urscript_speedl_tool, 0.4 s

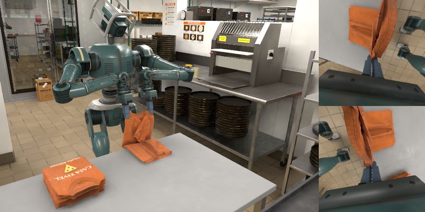R -163 490 1265, 13 97 -21, 54 -25 -80, 4. L -39 492 1351, 13 97 -19, -54 24 80, 5. Base. Camera 675, 1 32 95, 100 -2 0

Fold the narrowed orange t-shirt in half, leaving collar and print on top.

speedl(in_tool([0.000, 0.000, 0.000, 0.00, 0.00, 0.00]), a=5) # right
rq_move(252) # right
speedl(in_tool([0.000, 0.000, 0.000, 0.00, 0.00, 0.00]), a=5) # left
rq_move(251) # left
set_base([0.241, 0.001, -0.012])
